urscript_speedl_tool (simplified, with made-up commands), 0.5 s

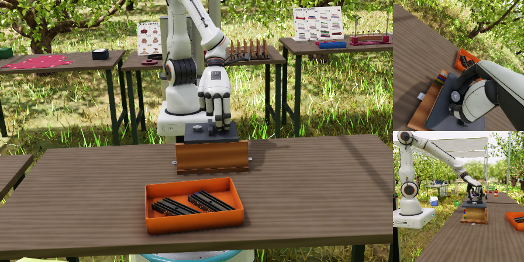R 66 525 1510, 0 100 0, -7 0 -100, 41, tips 21 36 176, 34 98 177, 9 97 177, -14 57 87, -31 57 78. Base. Camera 667, -2 34 94, 100 5 0

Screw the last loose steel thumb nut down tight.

speedl(in_tool([0.000, 0.002, -0.001, 0.01, -0.02, -0.65]), a=5)
rq_move(183)
set_thumb([0.001, 0.002, 0.001])
set_index([-0.001, -0.002, 0.001])
set_middle([0.000, -0.002, 0.001])
set_ring([0.001, -0.001, 0.008])
set_little([-0.001, 0.000, 0.003])
set_base([0.000, 0.000, 0.000])
